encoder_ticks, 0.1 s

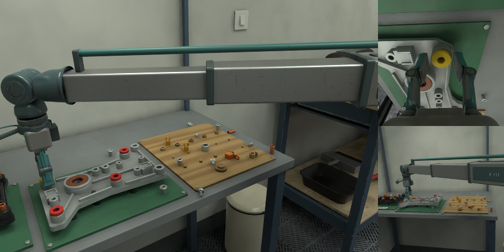R joints 36 89 278 278 0 -89 143, 868 -597 68, -1 0 -100, 1 -100 -1, 43. Torso joints 657. Base. Camera 916 139 464, -50 -78 -38, -84 55 -1
2459,3057,278,278,2048,1033,3679,43,657,0,0,2048

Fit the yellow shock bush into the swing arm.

2459,3058,277,277,2048,1033,3680,44,657,0,0,2048
